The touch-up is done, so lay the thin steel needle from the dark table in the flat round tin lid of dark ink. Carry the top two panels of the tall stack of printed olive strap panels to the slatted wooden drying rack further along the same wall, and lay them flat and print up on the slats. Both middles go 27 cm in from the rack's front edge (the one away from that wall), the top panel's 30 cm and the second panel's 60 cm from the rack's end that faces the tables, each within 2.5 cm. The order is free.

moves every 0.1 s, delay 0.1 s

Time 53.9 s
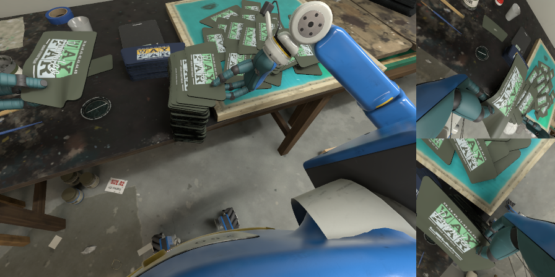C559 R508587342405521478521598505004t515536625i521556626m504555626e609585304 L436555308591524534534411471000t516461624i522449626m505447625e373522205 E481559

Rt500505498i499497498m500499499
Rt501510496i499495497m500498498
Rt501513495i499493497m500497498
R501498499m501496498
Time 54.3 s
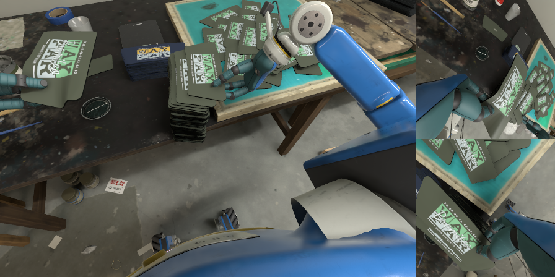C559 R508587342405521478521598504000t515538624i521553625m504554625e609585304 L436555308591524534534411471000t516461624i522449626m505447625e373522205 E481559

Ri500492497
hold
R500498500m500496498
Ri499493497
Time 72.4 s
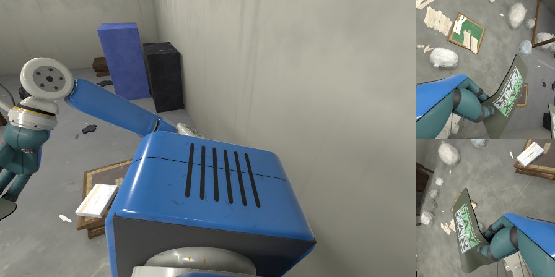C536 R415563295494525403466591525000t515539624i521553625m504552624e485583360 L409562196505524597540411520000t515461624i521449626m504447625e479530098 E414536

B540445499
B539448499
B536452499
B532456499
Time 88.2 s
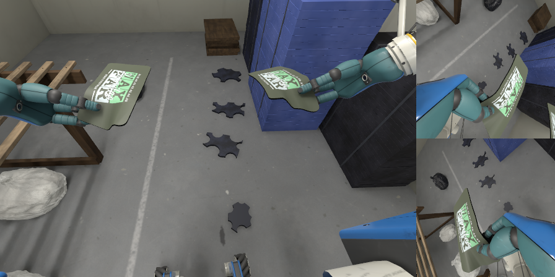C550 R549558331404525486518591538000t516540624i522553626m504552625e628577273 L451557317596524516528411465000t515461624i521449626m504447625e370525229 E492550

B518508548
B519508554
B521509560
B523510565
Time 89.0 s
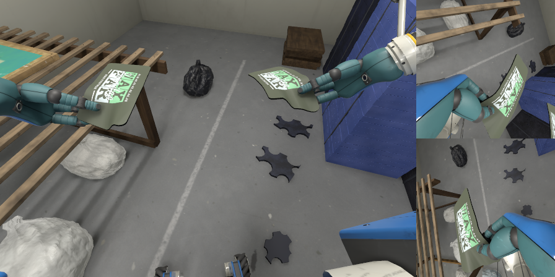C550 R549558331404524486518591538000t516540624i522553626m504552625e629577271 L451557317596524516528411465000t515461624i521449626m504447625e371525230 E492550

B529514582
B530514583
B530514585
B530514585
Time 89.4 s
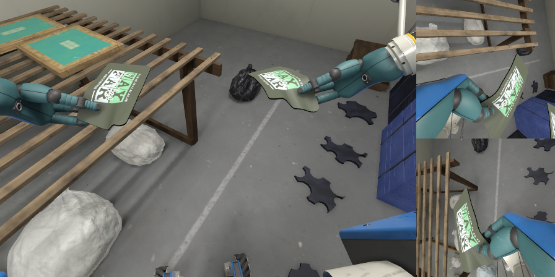C550 R549558331404524486518591538000t516540624i522553626m504552625e629577270 L451557317596524516528411465000t515461624i521449626m504447625e371525231 E492550

B530514584
B530514585
B529513582
B529513580
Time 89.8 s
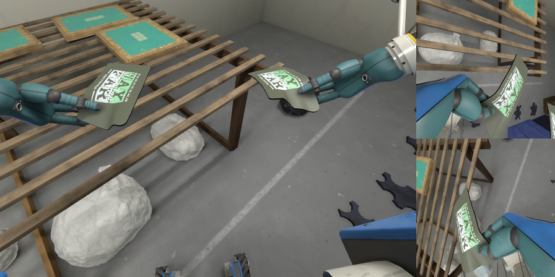C550 R549558331404524486518591538000t516540624i522553626m504552625e629577270 L451558317596524516528411465000t515461624i521449626m504447625e371525230 E492550

B528512578
B527512576
B526511572
B524511567
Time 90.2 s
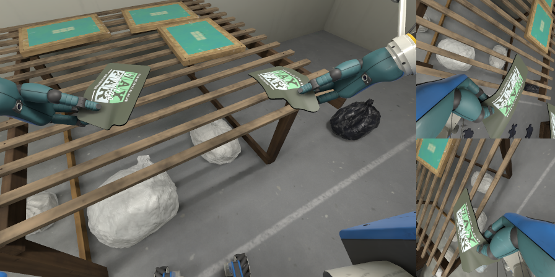C550 R549558331404525486518591538000t516540624i522553626m504552625e629577271 L452558317596524516528411465000t515461624i521449626m504447625e371525230 E492550

B523510564
B521509558
B519508553
Lt502487496 B517507547
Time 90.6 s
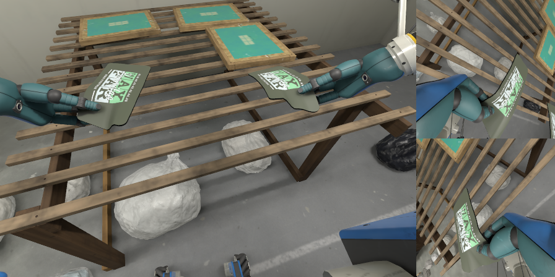C550 R550558331404525486518591538000t516540624i522553626m504552625e629577272 L452558317596524516528411465000t515461624i521449626m504447625e371525229 E492550

B515506542
B512505535
B510504528
B508503521
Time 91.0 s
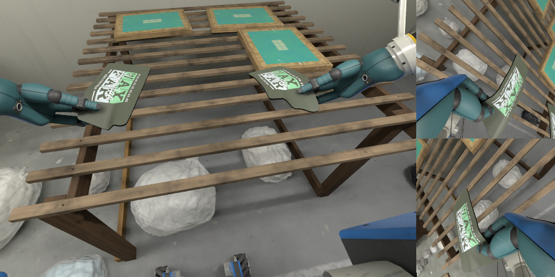C550 R550558331404525486518591538000t516540624i522553626m504552625e628577274 L452558317596524516528411465000t515461624i521449626m504447625e371525229 E492550

B505502514
B503501507
hold
hold
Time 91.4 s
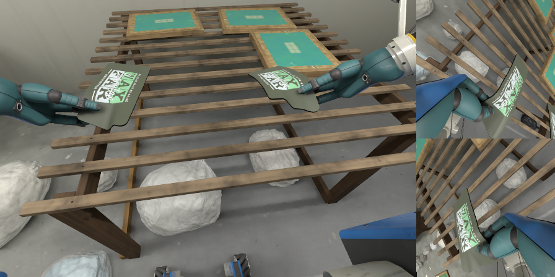C550 R550558331404525486518591538000t516540624i522553626m504552625e627577275 L452558317596524516528411465000t515461624i521449626m504447625e370525228 E492550

Rt499510496i499493497m500497498
hold
hold
hold
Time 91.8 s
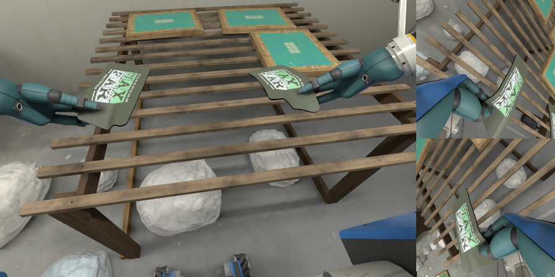C550 R550558331404525486518591538000t515539624i521553625m504552624e627577276 L452558317596524516528411465000t515461624i521449626m504447625e370525228 E492550

R495509506 L497509505
R489521514501501501500 L494521512501499499500
R483533523502501502500 L490533521501498499500
R480540528503502502500 L487540526501497499500
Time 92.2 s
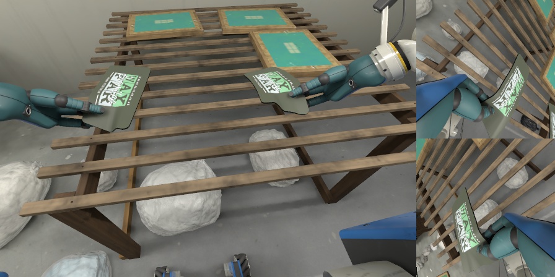C550 R546564336404524487517591539000t515539624i521553625m504552624e626579277 L450564321596523517528411464000t515461624i521449626m504447625e369529230 E492550

R478543530503502502500 L487544528501497499500
R477544530503502501500 L487545528501497499500
R478544530503502501500 L487545527501496499500
R478544530503502502500 L487545527501496499500
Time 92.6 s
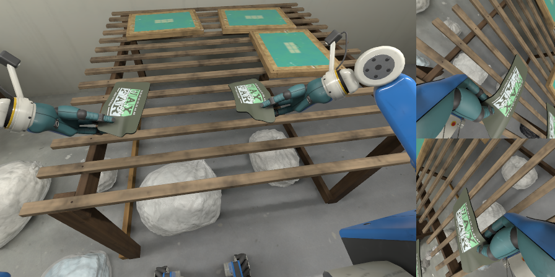C550 R537583348403522489516589542000t515539624i521553625m504552624e620588279 L444583333596521520527410465000t515461624i521449626m504447625e367544238 E492550

R478545530503502502500 L487545528501497499500
R479544530503502502500 L487545528501497500500
R481542527502502501500 L489543524501497500500
R484540522501502501500 L491539520501497499500
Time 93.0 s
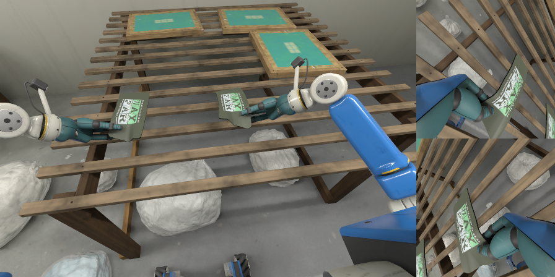C550 R528602361402519492514588545000t515539624i521553625m504552624e611597283 L439602345595520525528411465000t515461624i521449626m504447625e369559246 E492550

R490536513 L494534512499498499500
R496533505498501500500 L497531504497499500500
R500527499494501499500 L500526499495499500500e505510508
R502521495490501498500 L501521497492499499500
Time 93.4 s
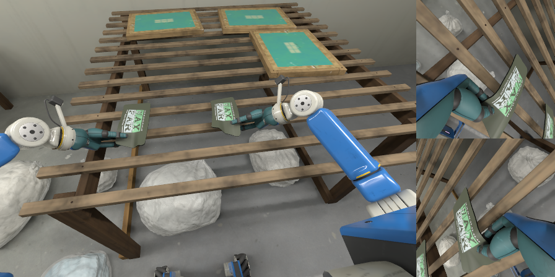C550 R524618366402518493514589543000t515539624i521553625m504552624e604603284 L437618350595519526527409468000t515461624i521449626m504447625e372570250 E492550

R502516492486500497500 L501516495488500498500
R502511491483500497500 L502512494485500497500
R502509492484500497500 L501509495486500498500
R501508494487500498500 L501508495487500498500
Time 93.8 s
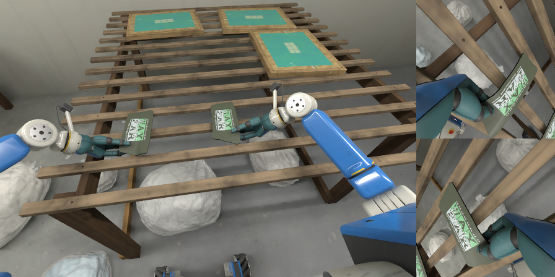C550 R525625363403520489517596523000t515539624i521553625m504552624e603603286 L437625348595520523524404485000t515461624i521449626m504447625e373572254 E492550

R501507494489500498500 L501507496489500498500
R501505495491500498500 L501505497491500498500
R501502497495500499500 L501503497
L501501497498500500500
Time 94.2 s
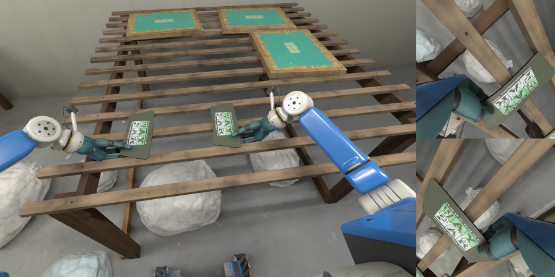C550 R525628361403521486520598508000t515539624i521552625m504552624e601601289 L437628347596521519521402499000t515461624i521449626m504447625e375573257 E492550

hold
hold
hold
hold
R500498498
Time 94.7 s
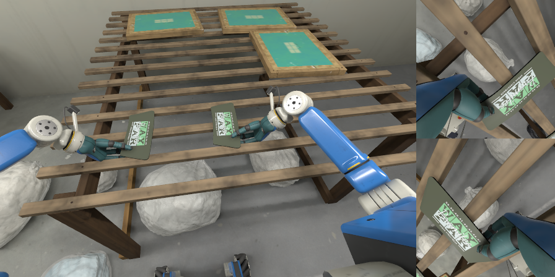C550 R525628361403521486520598508000t515539624i521552625m504553624e601601289 L437628346596521518521402500000t515461624i521449626m504447625e375573258 E492550

hold
hold
hold
L502499499
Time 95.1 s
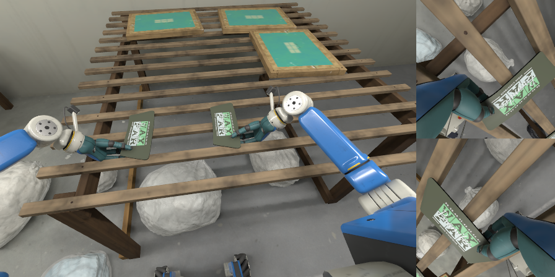C550 R525628361403521486520598508000t515539624i521552625m504553624e601601289 L437628346596521518521402500000t515461624i521449626m504447625e375573258 E492550

L504499501
L506499501
L505498501
Rt501511496i499495498 L503498501
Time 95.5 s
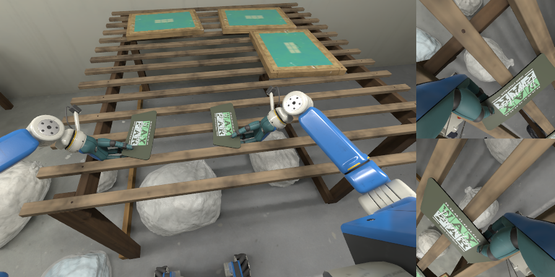C550 R525628361403521486520598508000t515539624i521552625m504553624e601601289 L438629347596521519521402500000t515461624i521449626m504447625e376574259 E492550

hold
hold
hold
hold
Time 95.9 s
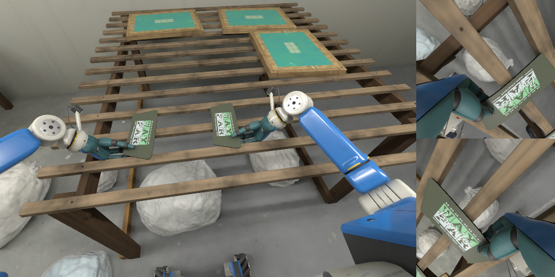C550 R525628361403521486520598508000t515539624i521553625m504553624e601601289 L439628348596521519521402500000t515461624i521449626m504447625e376574259 E492550

hold
L501498499
hold
Lt501486495
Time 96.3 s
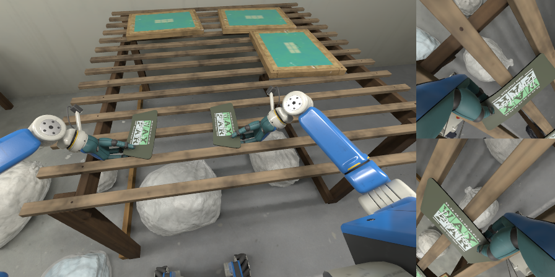C550 R525628361403521486520598508000t515540624i521553625m504553624e601601289 L439628348596521519521402500000t515461624i521449626m504447625e376574259 E492550

hold
hold
Rt500505498i500497499m500498499 Lt501493498i500505498m500501500
Rt500499500i500499500m500499500 Lt501500500i500501500m500501500
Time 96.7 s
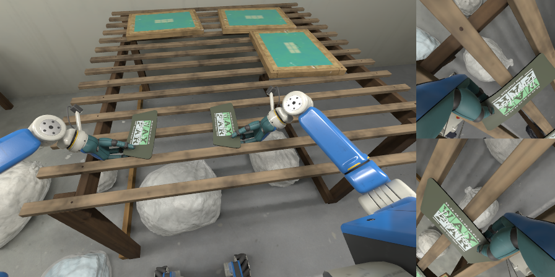C550 R525628361403521486520598508000t515539624i521553625m504553624e601601289 L439628348596521519521402500000t515461624i521449626m504447625e376574259 E492550

Rt500498500i500502500m500502500 Lt500502500i500498500m500498500
Rt500496500i500504500m500505500 Lt500504500i500496500m500496500
Rt500492500i500513501m500509500 Lt500510500i500487500m500489500
Rt500491500i500511500m500510501 Lt500510500i500485500
